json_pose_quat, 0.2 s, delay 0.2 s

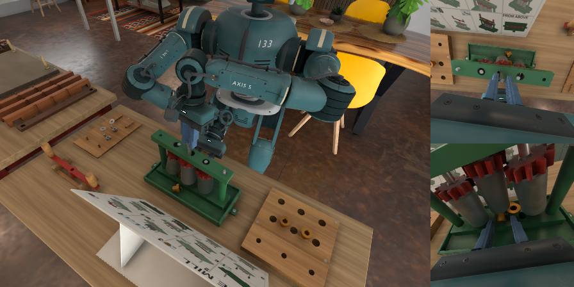R 422 -32 854, 90 -7 -44, -8 -100 0, 36. L 456 -33 1024, 10 -2 -99, -28 -96 -1, 17. Base. Camera 846 181 1475, -66 -24 -72, -38 92 5
{"right": {"position": [0.422, -0.032, 0.854], "rotation": [0.023, 0.847, -0.032, 0.530], "gripper": 0.036}, "left": {"position": [0.456, -0.033, 1.024], "rotation": [0.004, 0.989, -0.140, 0.052], "gripper": 0.017}, "base": [0.000, 0.000, 0.000]}

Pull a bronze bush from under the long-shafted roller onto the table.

{"right": {"rotation": [0.020, 0.847, -0.031, 0.530]}, "left": {"position": [0.455, -0.033, 1.018], "rotation": [0.003, 0.989, -0.140, 0.052]}}
